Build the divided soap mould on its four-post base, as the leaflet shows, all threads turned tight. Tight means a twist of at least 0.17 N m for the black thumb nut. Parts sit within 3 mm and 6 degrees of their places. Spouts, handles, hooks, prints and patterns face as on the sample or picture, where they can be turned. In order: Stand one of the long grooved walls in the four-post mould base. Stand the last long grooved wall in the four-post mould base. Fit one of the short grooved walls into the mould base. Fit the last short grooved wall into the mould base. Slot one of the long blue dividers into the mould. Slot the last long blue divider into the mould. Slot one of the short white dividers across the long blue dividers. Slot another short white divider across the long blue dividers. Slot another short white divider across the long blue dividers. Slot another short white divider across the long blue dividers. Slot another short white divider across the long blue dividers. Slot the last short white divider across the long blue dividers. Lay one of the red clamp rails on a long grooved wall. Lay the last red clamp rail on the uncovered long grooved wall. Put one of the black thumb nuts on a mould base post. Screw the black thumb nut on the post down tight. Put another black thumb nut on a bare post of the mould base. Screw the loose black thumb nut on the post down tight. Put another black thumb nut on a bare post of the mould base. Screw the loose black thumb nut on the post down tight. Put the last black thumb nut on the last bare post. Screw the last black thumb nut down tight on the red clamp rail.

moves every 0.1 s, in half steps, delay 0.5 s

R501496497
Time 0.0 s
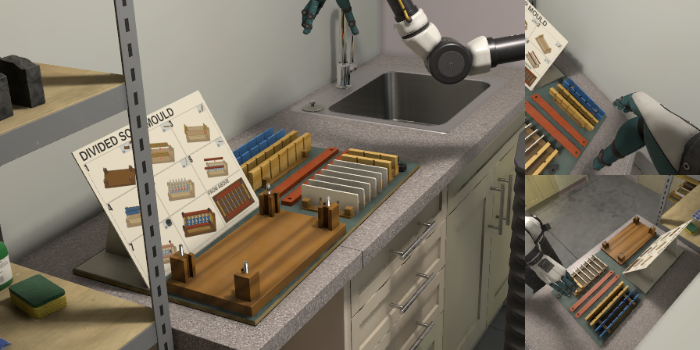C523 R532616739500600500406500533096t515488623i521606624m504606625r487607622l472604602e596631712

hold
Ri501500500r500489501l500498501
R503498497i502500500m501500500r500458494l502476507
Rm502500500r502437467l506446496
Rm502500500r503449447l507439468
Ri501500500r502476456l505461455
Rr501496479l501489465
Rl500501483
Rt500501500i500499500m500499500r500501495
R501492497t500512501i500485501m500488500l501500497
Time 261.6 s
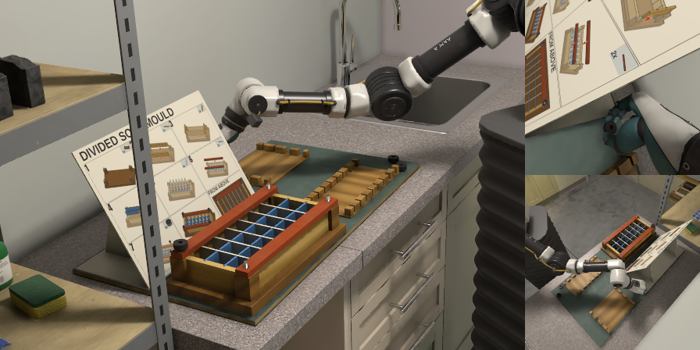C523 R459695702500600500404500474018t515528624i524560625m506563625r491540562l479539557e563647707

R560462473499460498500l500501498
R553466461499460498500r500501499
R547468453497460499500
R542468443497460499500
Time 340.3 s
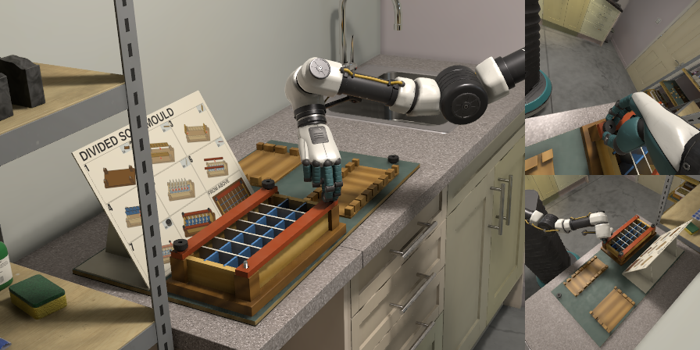C523 R522676638500600500518500402019t516529624i524562625m506563625r491540563l479539557e593635659

R502504499500606500500r500501498l500501498
R500502500500606500500
R501502502500608500500
R501502502500602500500i499490497r500501499l500501499
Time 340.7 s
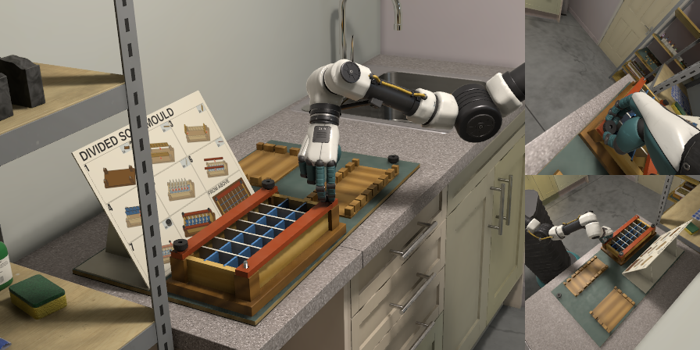C523 R522676638500600501469501405018t515529624i524562625m506563625r490540559l479540554e603649666

R501502502502590499500
R503502501502570499500
R503502501503538501500r499502499
hold
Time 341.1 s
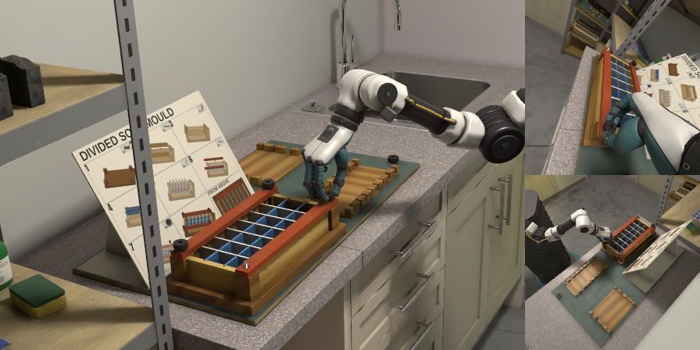C523 R522676638500600500414500450017t516530624i523562625m506562625r490541557l478541552e614660662

hold
R503502503501514497500
R503502503501532497500
R503502503501560497500t506521493
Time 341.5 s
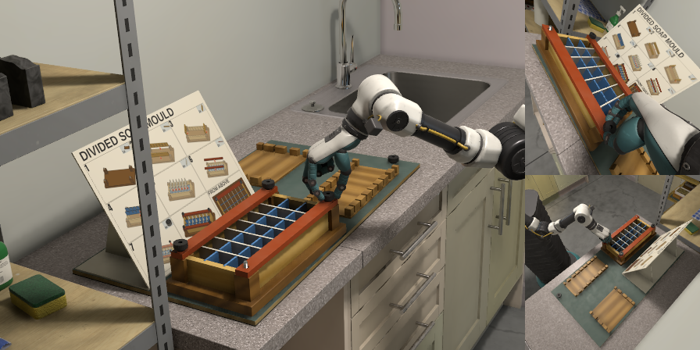C523 R522676638499600499400499509017t514530624i524561625m506563625r490542556l478542551e617663648

R503502503502580499500
R503502503502584499500
R504502505502574499500t509521493
R506502504501546497500
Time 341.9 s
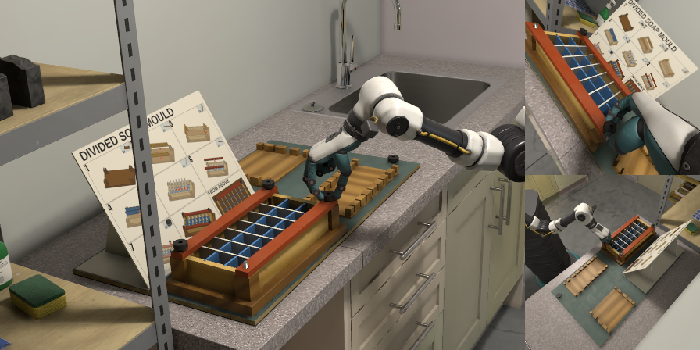C523 R522676638499600499401499517017t513529624i524560625m506563625r490543555l478542551e618663646

R506502504503520497500t513521493m500487494
hold
hold
R506498504t511516495i498495498m499490496
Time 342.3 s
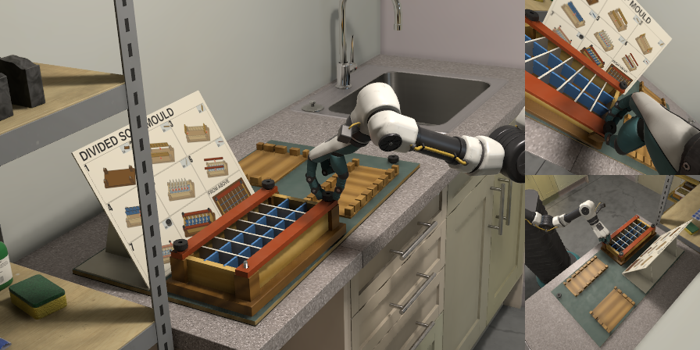C523 R522676638499600499416499554017t511529623i524559624m506563625r490543555l478542551e615659637

R506494504t504505499i499498499m499496499
R506492504t500499500i500501500m500501500
R506490504t500497500i500503500m500503500
R506486504t501495500i500505500m500505500
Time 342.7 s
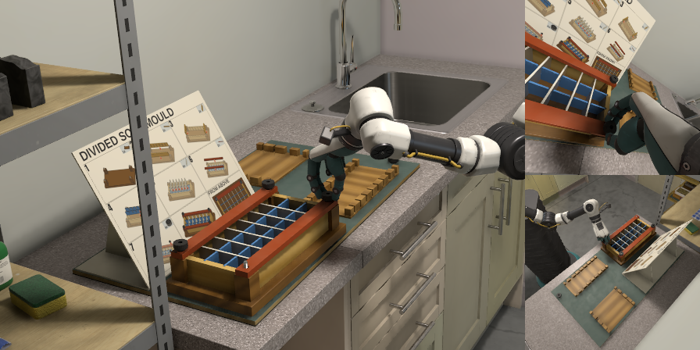C523 R521676638499600500433499574016t510530623i525559624m506563625r490543555l478542551e613656634

R506478504t504491500i500513500m500509499r500498504l500498504
R508472507500498500500t504493501i499514501m500507500l500499503
R508472514500492500500t504497501i498509501r500498507l501498506
R514476535500484500500i498502501r500500504l501500503
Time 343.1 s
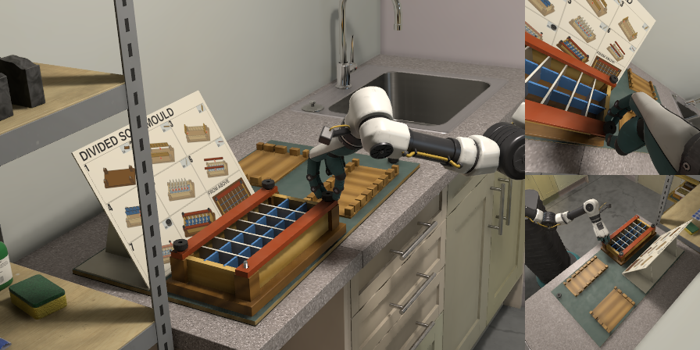C523 R522676638500600500433500574018t509529623i525559624m506564626r490543555l478542551e613656634

R520482555500476500500r500500502l500500503
R522490554500478500500t501500500r500500502l500500502
R517496538500484500500
R510500517r500500502
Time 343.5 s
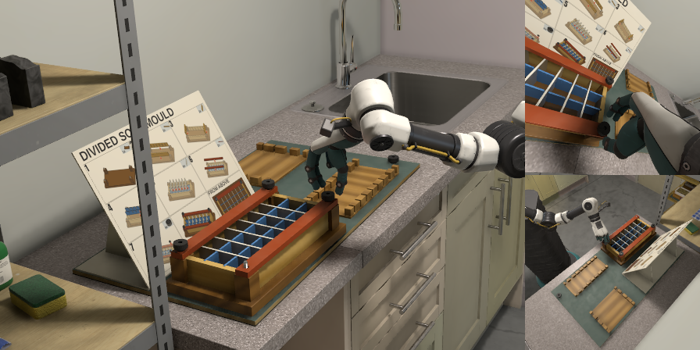C523 R523672640500600500433500574038t513520624i525573625m507573625r490541559l478541554e612656634

Rr500500502l501500501
hold
R503496497
Rr500499501l500499501
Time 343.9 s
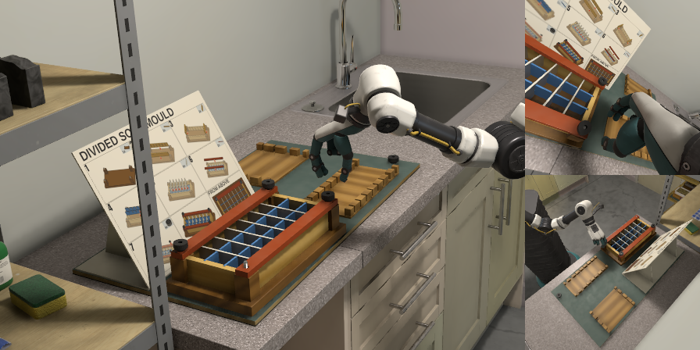C523 R526670649499600500423500564037t515521624i523573626m507573625r490541563l478540557e614660643

B498498498
B493494493
B486487486
B479481479
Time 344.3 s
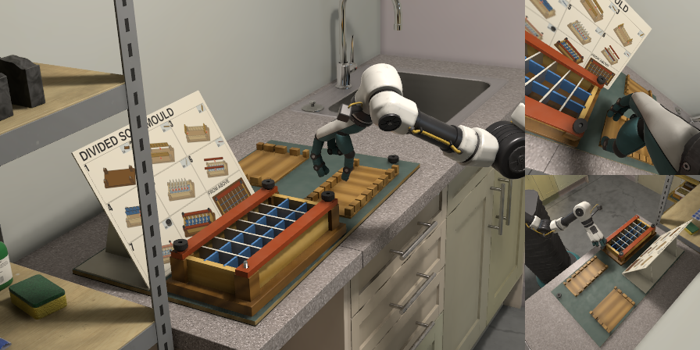C523 R526670651500600500422500562038t515520624i523573626m507573625r490541565l479540559e615661646

B473476473
R505496506500498500500 B469473469
B467471467
B468471467
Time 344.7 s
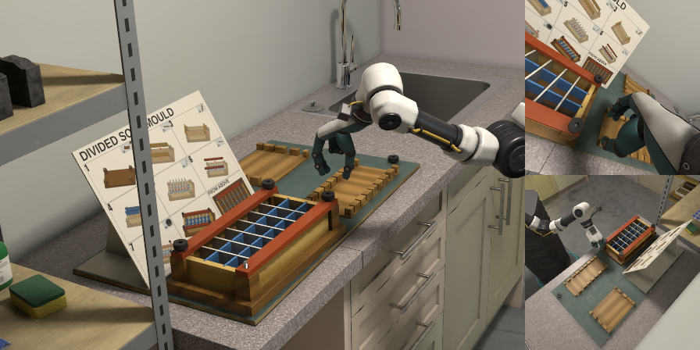C523 R527670653500600500422500563038t515520624i523573626m507573625r490540566l478539560e616661648

R501496493 B470473470
B474477474
B480482479
B487488486
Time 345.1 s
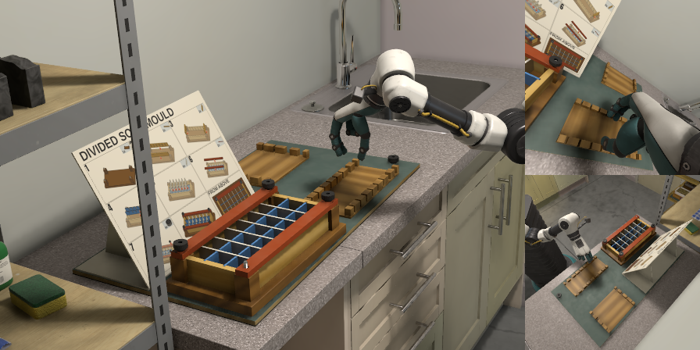C523 R539670682500600500428500569038t515520624i523573626m507573625r490540566l478539560e626661666

B494495494
hold
hold
hold
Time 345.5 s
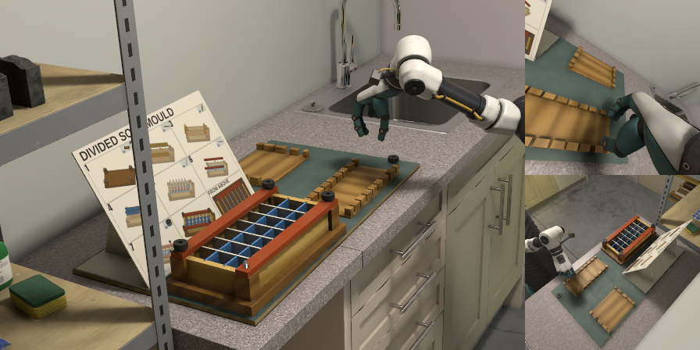C523 R554670708500600500434500575038t515520624i523573626m507573625r490540566l478539560e639661685

hold
hold
hold
hold
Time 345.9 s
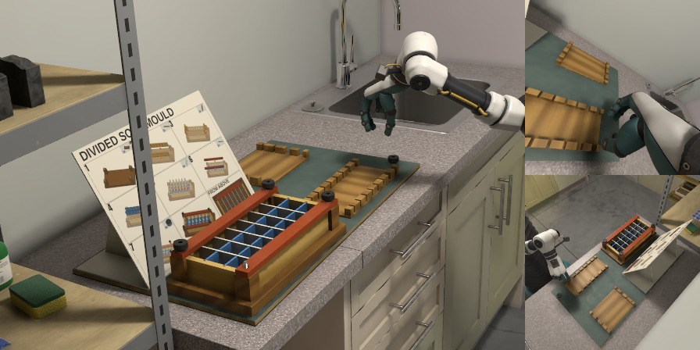C523 R557670712500600500435500576038t515520624i523573626m507573625r490540566l478539560e643661690

hold
hold
hold
R508504507500496500500
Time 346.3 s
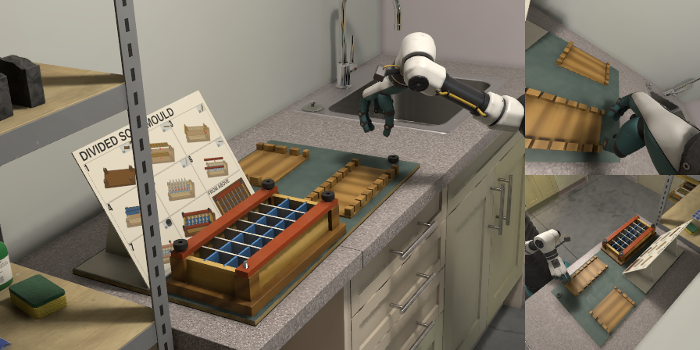C523 R556670712500600500435500576038t515520624i523573626m507573625r490540566l478539560e643661691

R515512519500490500500
R527522540500482500500
R534528557500474500500
R541538567500470500500
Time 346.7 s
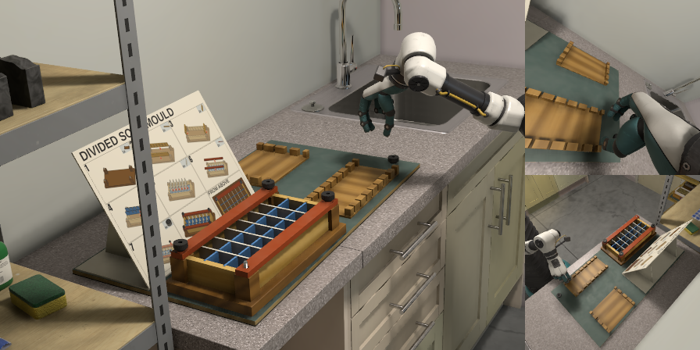C523 R556670712500600500435500576038t515520624i523573626m507573625r490540566l478539560e643661690

R542544569500470500500
R537548558500474500500
R528544542500480500500
R516536521500488500500
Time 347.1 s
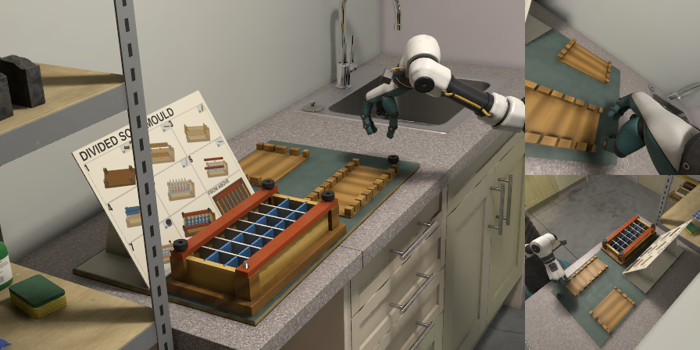C523 R559674718500600500429500570038t515520624i523573626m507573625r490540566l478539560e646663696

R508524507
R502512499
hold
hold
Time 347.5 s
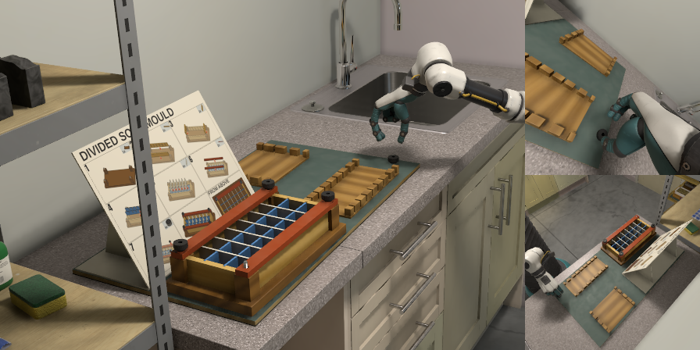C523 R567684731500600500416500555038t515520624i523573626m507573625r490540566l478539560e660666717

hold
hold
hold
R498496496
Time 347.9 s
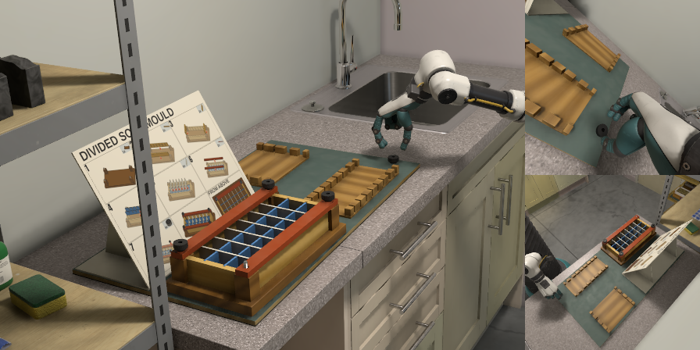C523 R568688733500600500414500552038t515520624i523573626m507573625r490540566l478539560e665666722

hold
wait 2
R502506499501498502500
R504516500
R506528499498498501500
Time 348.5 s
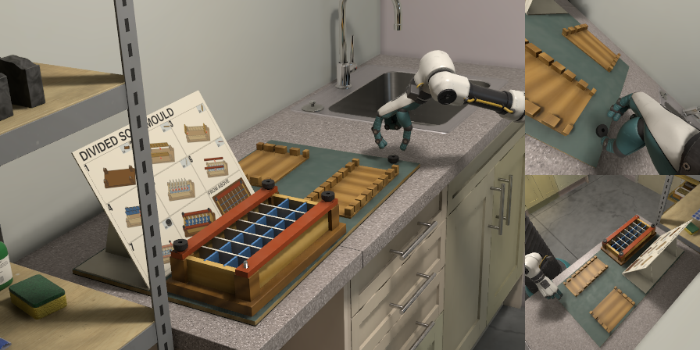C523 R568688733500600500414500552038t515520624i523573626m507573625r490540566l478539560e665666722

R504532498t500505500i500494500m500495500
R504528498
R502520499i500494500m500495500
R502508499t500504500i500494500m500495500
Rt500504500i500494500m500495500
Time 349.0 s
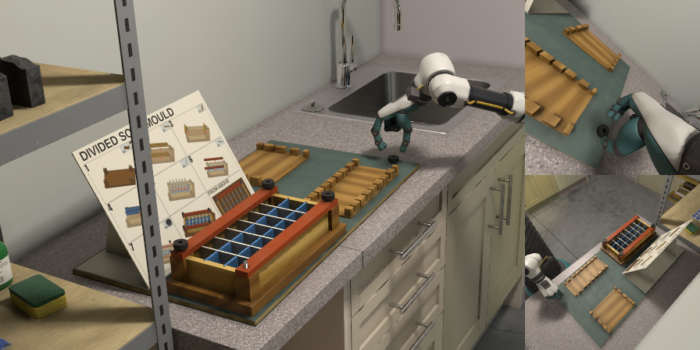C523 R568690733500600501414500551038t515520624i523573626m507573625r490540566l478539560e666666722

R501498497t500504500i500493500m500495500
Rt500499500i500498500m500495500
Rt500499500i500499499m500494500
Rt501507498i500495498m500498498r500500499
